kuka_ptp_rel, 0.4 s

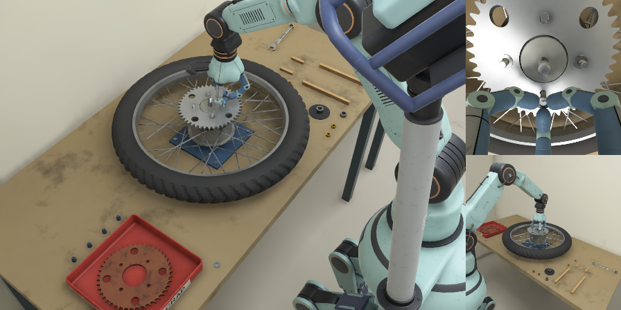R joints -2 25 88 -1 56 73, 521 18 148, 0 -1 -100, 34 -94 1, 11, tips 0 -14 132, 11 6 132, -11 7 132. Torso joints 194. Base. Camera -168 777 1083, 44 -49 -75, -76 -66 -1

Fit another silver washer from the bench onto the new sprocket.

PTP_REL {A1 0.00, A2 0.64, A3 0.18, A4 -0.01, A5 -0.81, A6 0.02}
GRIP(0.0)
